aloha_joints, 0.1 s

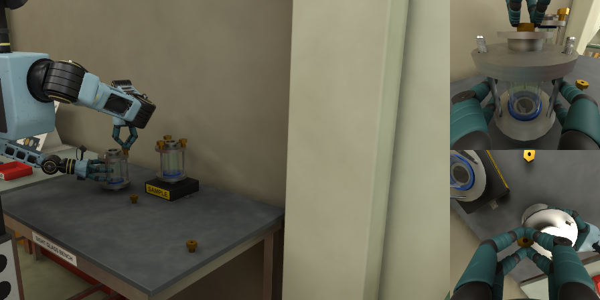R joints 63 12 -66 76 -120 99 93, 511 -29 177, 0 0 -100, -80 60 0, 0, tips 19 -6 129, 19 5 128, -19 7 129, -19 -3 128. L joints 18 39 -66 89 -142 -15 -92, 469 22 74, 62 -76 -17, -78 -63 0, 84, tips 19 50 131, 19 -51 132, -19 -51 132, -19 50 132. Torso joints 841. Base. Camera -738 -1191 617, 84 48 -27, 50 -87 0
[0.315, 0.675, -1.156, 1.558, -2.485, -0.270, -1.609, 0.76, 0.019, 0.050, 0.131, 0.019, -0.051, 0.132, -0.019, -0.051, 0.132, -0.019, 0.050, 0.132, 1.099, 0.207, -1.156, 1.328, -2.102, 1.726, 1.626, 0.00, 0.019, -0.006, 0.129, 0.019, 0.005, 0.128, -0.019, 0.007, 0.129, -0.019, -0.003, 0.128, 0.841, 0.000, 0.000, 0.000]

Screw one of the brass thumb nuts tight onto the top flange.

[0.319, 0.678, -1.161, 1.560, -2.484, -0.270, -1.604, 0.62, 0.019, 0.028, 0.132, 0.019, -0.021, 0.131, -0.019, -0.021, 0.131, -0.019, 0.024, 0.131, 1.040, 0.176, -1.074, 1.324, -2.188, 1.772, 2.171, 0.00, 0.019, -0.008, 0.130, 0.019, 0.008, 0.130, -0.019, 0.008, 0.130, -0.019, -0.007, 0.130, 0.841, 0.000, 0.000, 0.000]
